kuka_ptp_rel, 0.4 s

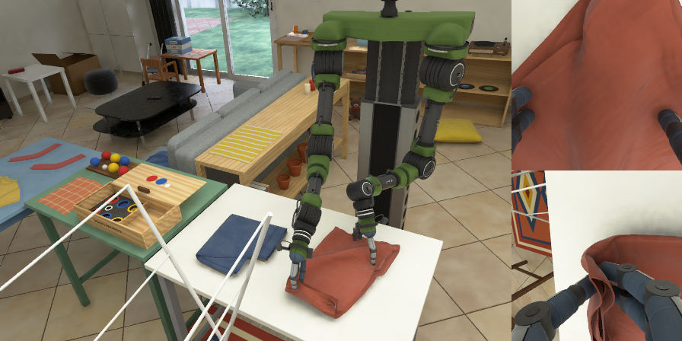R joints -17 39 44 -24 -16 -154, 821 -22 849, 46 8 -88, -87 -15 -47, 0, tips 0 -5 145, 12 10 148, -12 11 148. L joints -23 3 98 -36 -84 -115, 503 110 799, 0 0 -100, 73 69 0, 120, tips 0 69 145, 12 -69 145, -12 -68 146. Torso joints 623. Base. Camera 1599 426 1852, -69 -50 -52, -53 84 -9

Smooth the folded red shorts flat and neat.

R: PTP_REL {A1 0.00, A2 0.07, A3 -0.15, A4 -0.07, A5 0.06, A6 0.08}
L: PTP_REL {A1 0.02, A2 0.03, A3 -0.05, A4 0.01, A5 0.02, A6 -0.01}
L: GRIP(83.3)
L: SET_thumb({thumb_x 0.0, thumb_y -24.7, thumb_z 2.8})
L: SET_index({index_x 0.0, index_y 19.2, index_z 3.6})
L: SET_middle({middle_x 0.0, middle_y 18.3, middle_z 3.4})
